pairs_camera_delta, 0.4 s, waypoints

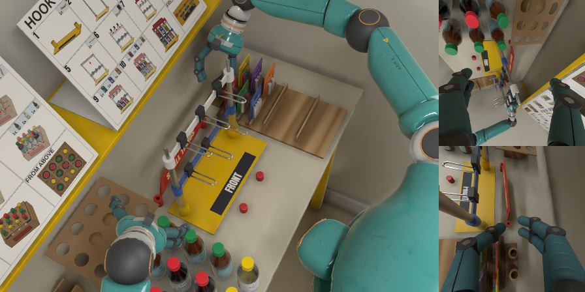R -26 -176 1309, -38 78 49, -87 -48 10, 20, tips 0 -19 145, 12 18 147, -12 18 147. L -138 141 989, -1 -14 99, -89 -44 -7, 126, tips 0 75 145, 12 -74 147, -12 -74 147. Base. Camera 1208, -6 -53 -85

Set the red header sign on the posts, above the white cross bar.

R: position x=-45 y=+94 z=+47 rotation rx=-12.2 ry=+0.4 rz=+2.9 grip=-1 index index_x=+0 index_y=-1 index_z=+0 middle middle_x=+0 middle_y=-1 middle_z=-1 | L: position x=+0 y=+0 z=+0 rotation rx=+0.0 ry=+0.0 rz=+0.0 | base forward=+0 left=+0 turn_left=+0.0
